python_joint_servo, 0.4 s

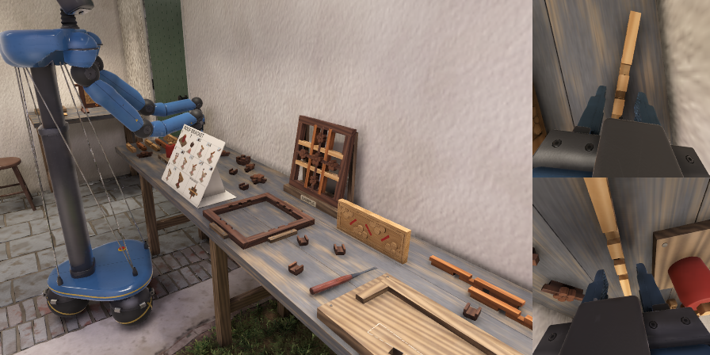R joints -26 33 65 22 -93 105, 554 108 58, -9 37 -93, -97 -23 0, 44. L joints 16 40 55 -21 -87 69, 643 464 67, 2 38 -92, 100 -8 -1, 44. Torso joints 677. Base. Camera 247 -2099 714, 30 88 -36, 94 -33 -1
right.servo_j([-0.456, 0.579, 1.132, 0.377, -1.618, 1.836])
right.gripper.move(0.044)
left.servo_j([0.286, 0.694, 0.954, -0.367, -1.512, 1.200])
left.gripper.move(0.044)
torso.move(0.677)
base.move(0.000, 0.000, 0.000)

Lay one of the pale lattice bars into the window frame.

right.servo_j([-0.456, 0.578, 1.132, 0.377, -1.616, 1.836])
left.servo_j([0.285, 0.694, 0.925, -0.368, -1.474, 1.211])
